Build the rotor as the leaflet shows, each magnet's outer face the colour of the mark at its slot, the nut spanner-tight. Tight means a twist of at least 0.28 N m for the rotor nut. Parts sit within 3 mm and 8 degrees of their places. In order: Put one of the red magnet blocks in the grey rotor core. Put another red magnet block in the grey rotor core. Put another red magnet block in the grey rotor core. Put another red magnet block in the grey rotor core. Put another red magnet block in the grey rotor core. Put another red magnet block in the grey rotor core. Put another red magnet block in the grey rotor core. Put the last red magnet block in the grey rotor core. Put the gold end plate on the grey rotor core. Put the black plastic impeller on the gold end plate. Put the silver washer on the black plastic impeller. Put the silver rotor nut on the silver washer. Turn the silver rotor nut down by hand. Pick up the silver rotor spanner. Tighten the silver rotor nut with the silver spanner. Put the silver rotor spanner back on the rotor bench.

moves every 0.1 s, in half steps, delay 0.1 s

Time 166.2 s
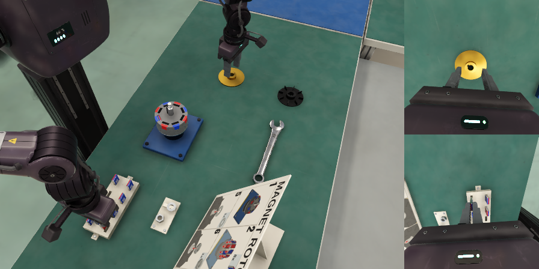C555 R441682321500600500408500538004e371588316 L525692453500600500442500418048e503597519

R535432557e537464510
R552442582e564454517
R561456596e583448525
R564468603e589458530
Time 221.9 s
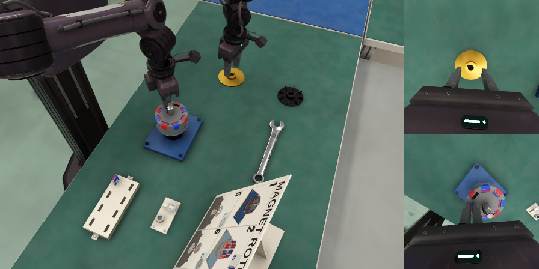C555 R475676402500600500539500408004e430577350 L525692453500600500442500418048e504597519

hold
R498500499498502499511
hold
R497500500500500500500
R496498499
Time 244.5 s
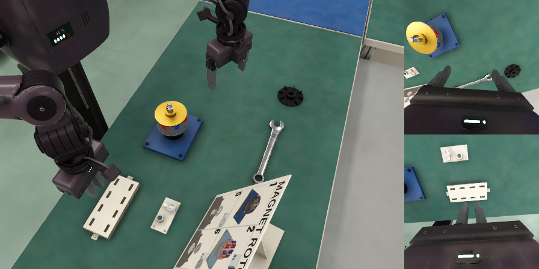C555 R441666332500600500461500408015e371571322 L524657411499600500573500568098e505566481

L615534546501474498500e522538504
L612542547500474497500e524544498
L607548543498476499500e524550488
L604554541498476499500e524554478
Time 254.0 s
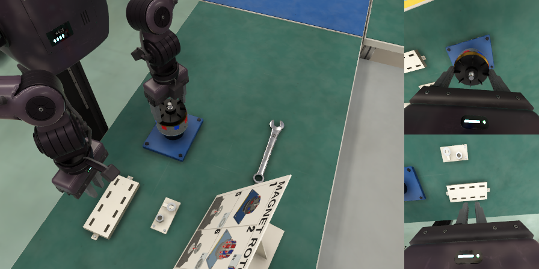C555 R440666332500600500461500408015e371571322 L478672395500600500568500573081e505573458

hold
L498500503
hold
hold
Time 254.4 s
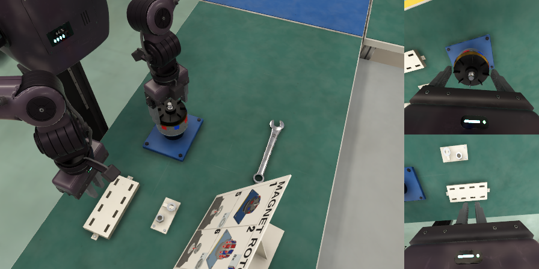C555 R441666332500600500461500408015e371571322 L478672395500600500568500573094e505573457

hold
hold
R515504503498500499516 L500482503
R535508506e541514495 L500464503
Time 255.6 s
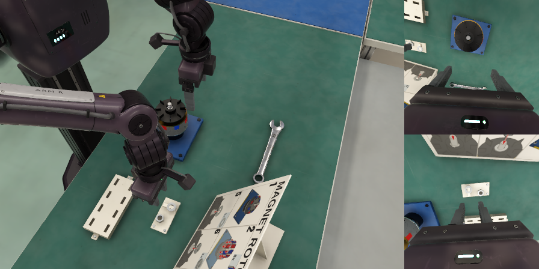C555 R477686336499600500462500408031e412584329 L504655393500600500510500599094e504567465

R506532499e514534498 L615546492500412500500
R497516500 L610554491501414498500
R497506500 L609562493500418497500
L606570493500422497500
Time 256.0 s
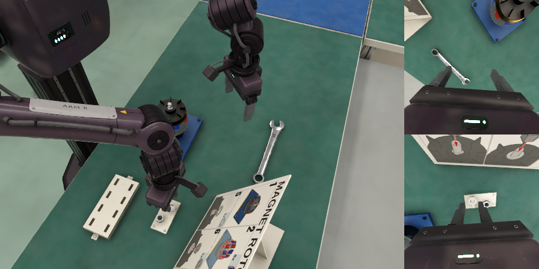C555 R479692336500600500461500408031e413588328 L530666390499600500446499584094e508579459

L598578494500428497500
L586582493500436497500
L557574497500456497500
L527560497498476499500
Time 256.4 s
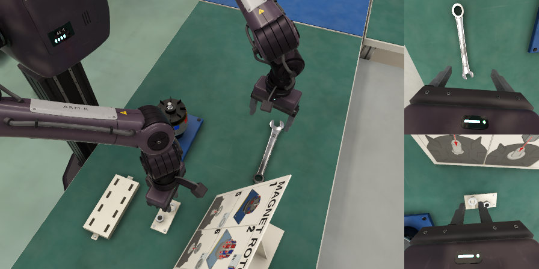C555 R480693336500600500461500408031e413588328 L551683389499600500411499546094e509594448

L506538499
L497518500
L496506502
L496502502501500498500
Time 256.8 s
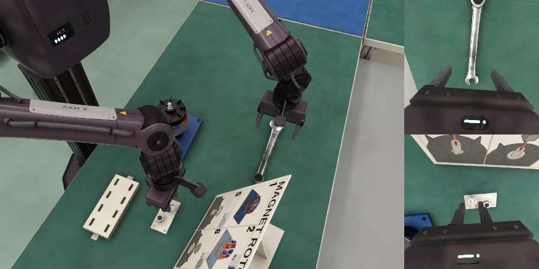C555 R479692336500600500461500408031e413588328 L553690389500600500408500540094e508598446

hold
hold
hold
R496498502
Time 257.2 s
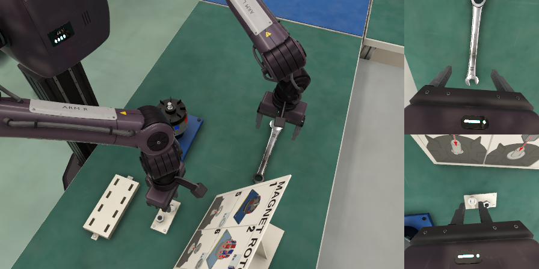C555 R480693335500600500461500408031e413588328 L553691389500600500408500540094e508598446

L495498504
L493498503
hold
hold
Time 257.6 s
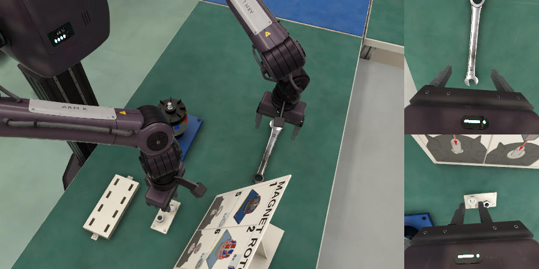C555 R479692336500600500461500408031e413588328 L553691389500600500408500540094e508598446

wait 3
R498508499 L495498504500500500460
R500516497 L495498504500500500460
R500522497 L498498503500500500460
R500522497
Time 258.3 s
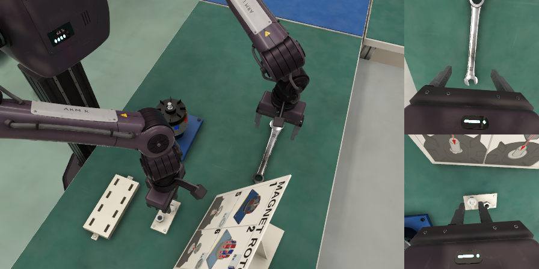C555 R480695335500600500462500408031e414590328 L552691389500600500408500540090e508598446

R498518499 L496498502500500500460
R497510500 L496498502500500500467
hold
hold
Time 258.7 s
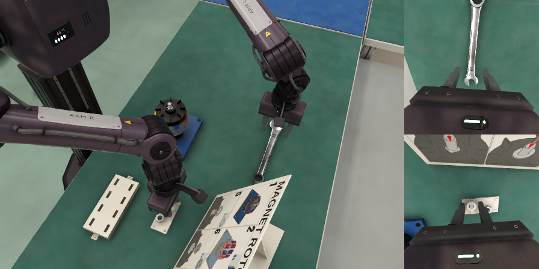C555 R480699335500600500462500408031e414592328 L553690389500600500408500540054e508598446

hold
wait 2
R499500502500500500489
hold
R496498502
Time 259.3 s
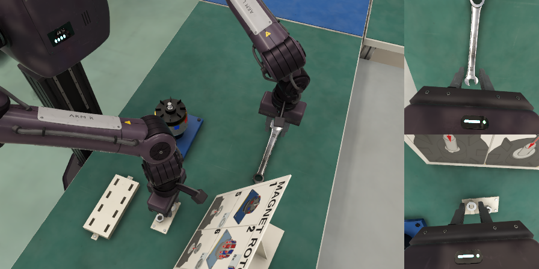C555 R480699335500600500461500408031e414592328 L553691389500600500408500540035e508598446

hold
hold
hold
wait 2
R499484502
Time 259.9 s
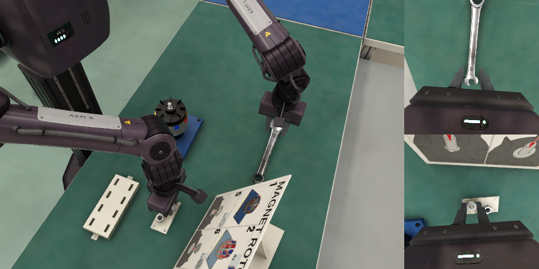C555 R480699335500600500461500408023e414592328 L553691389500600500408500540035e508598446

R498464506
R496434519
R496414536
R499406563
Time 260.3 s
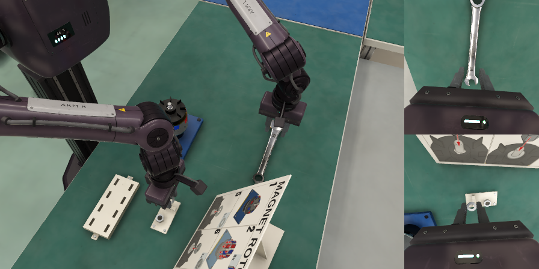C555 R480686339500600500462500408023e412585328 L553691389500600500408500540035e508598446

R497414586
R496426601e514460528
R496436608
R496446611e528468540
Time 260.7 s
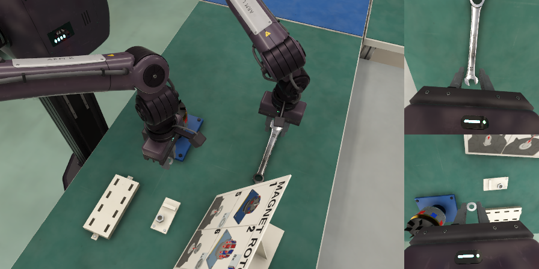C555 R479669360500600500461500408023e413576333 L553691389500600500408500540035e508598446

R495456615e531462550
R496466618e536470553
R495476615
R495492592
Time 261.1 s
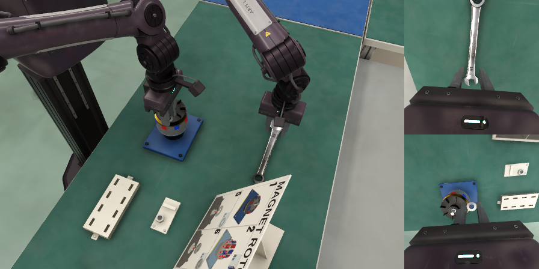C555 R479661385500600499461499408023e420569344 L553691389500600500408500540035e508598446

R496506566
R498512533
R497512510
R496508499 L494498501
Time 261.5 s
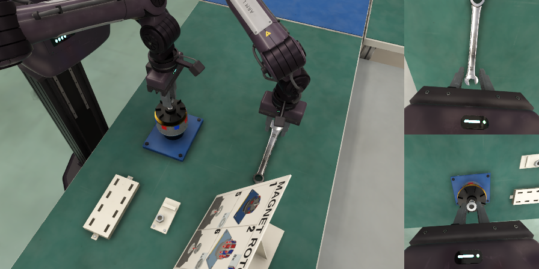C555 R479663394500600500461500408023e425571348 L553691389500600500408500540035e508598446

R496502499
hold
hold
hold
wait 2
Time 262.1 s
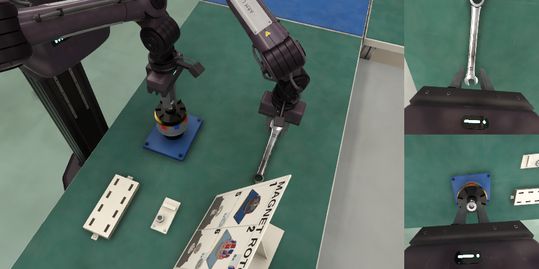C555 R479664394500600500461500408023e425571348 L553691389500600500408500540035e508598446

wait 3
R496506499
R496512499
R497512500
R497510500
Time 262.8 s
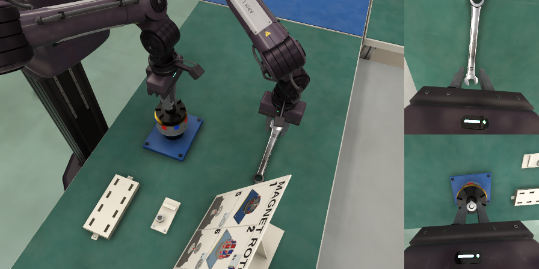C555 R479666394500600500461500408023e425572348 L553691389500600500408500540035e508598446

hold
hold
hold
R497502500
R497508500
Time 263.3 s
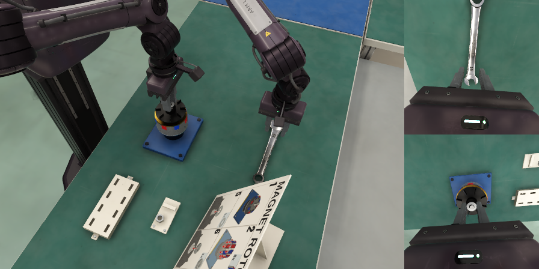C555 R479666394500600500461500408023e426573348 L553691389500600500408500540035e508598446

R497508500
R497506500
hold
hold
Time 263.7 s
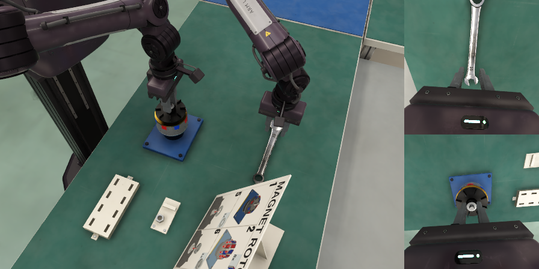C555 R479668394500600500461500408023e426573348 L553691389500600500408500540035e508598446

hold
R498500499500500500507
hold
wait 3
R497498500
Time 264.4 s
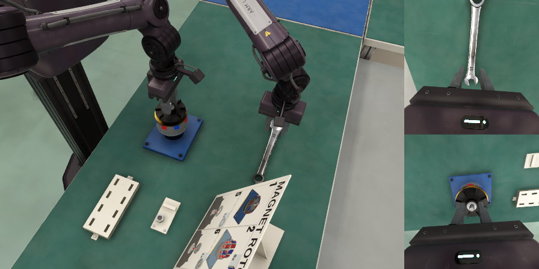C555 R479668394500600500461500408030e426574348 L553691389500600500408500540035e508598446

hold
hold
hold
R496484499
R495468496501498498500
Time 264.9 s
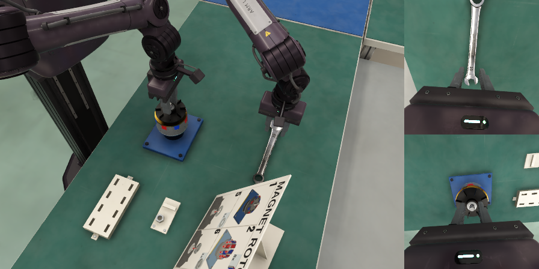C555 R479667394500600500462500408030e426573348 L553691389500600500408500540035e508598446

R494456478501494498500
R492456453500488500500
R490476419500480500500
R487500392500476500500e454490462
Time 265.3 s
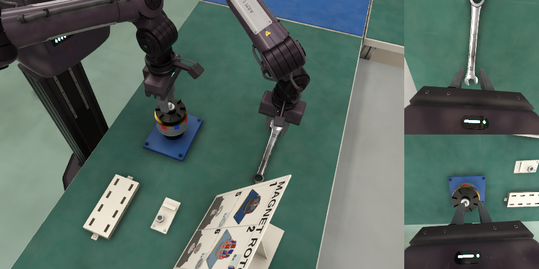C555 R478659384500600500470500404030e418569343 L553690389500600500408500540035e508598446

R486520383500472500500
R487530385500472500500
R487540389500472500500
R487548389498472499500
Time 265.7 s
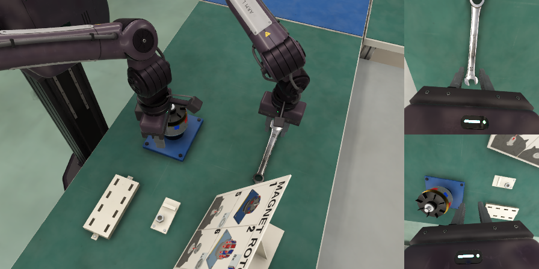C555 R475666358500600501491501400030e409570334 L553691389500600500408500540035e508598446

R489554393498474499500
R488560397500476500500e491542471
R488570407500478500500e495562466
R490576421498480499500e500566473
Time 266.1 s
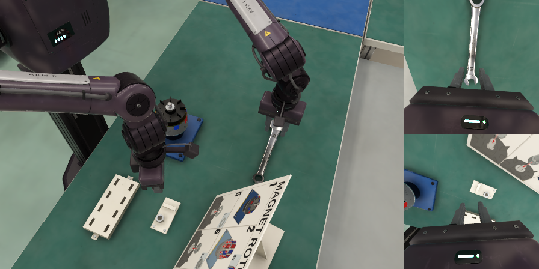C555 R473680336500600501510501400030e405579327 L553690389500600500408500540035e508598446

R492566450498486499500e507558483
R496548478e508548489
R498528496498498499500e511534495
R499516502e507514500
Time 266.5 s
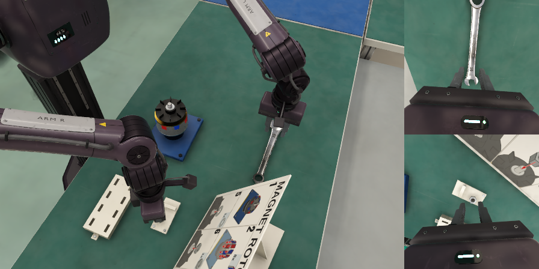C555 R472692328500600500517500401030e405589323 L553691389500600500408500540035e508598446

Re508504503
R499500502
hold
hold
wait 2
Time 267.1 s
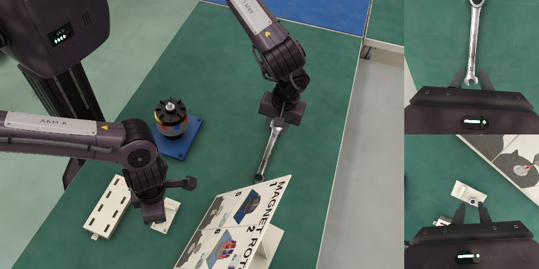C555 R472693328500600500517500401030e405589324 L553691389500600500408500540035e508598446

R499498504
hold
hold
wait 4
R498502499500490500500
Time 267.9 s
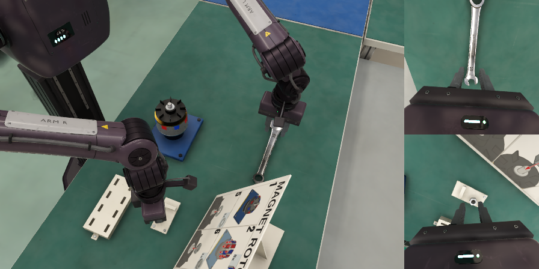C555 R472693328500600500517500401030e405589324 L553691389500600500408500540035e508598446

R498506499500476500500
R498512499500462500500
R500518497500454500500e510522500
R500518497500466500500
